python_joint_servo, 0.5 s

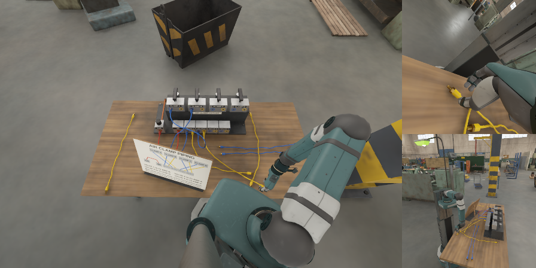R joints 4 72 107 39 171, 317 -29 870, -2 10 -100, -100 -5 1, 27, tips 15 26 124, 21 68 125, 4 68 126. Torso joints 880. Base. Head 34 63. Camera -8 208 1811, 38 25 -89, 55 -83 0
arm.servo_j([0.077, 1.262, 1.872, 0.674, 2.982])
arm.gripper.move(0.027)
arm.move_thumb(0.015, 0.026, 0.124)
arm.move_index(0.021, 0.068, 0.125)
arm.move_middle(0.004, 0.068, 0.126)
torso.move(0.880)
base.move(0.000, 0.000, 0.000)
head.move(0.587, 1.100)

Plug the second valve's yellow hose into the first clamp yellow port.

arm.servo_j([0.077, 1.371, 1.779, 0.655, 2.982])
arm.gripper.move(0.028)
arm.move_middle(0.004, 0.069, 0.126)
head.move(0.585, 1.100)
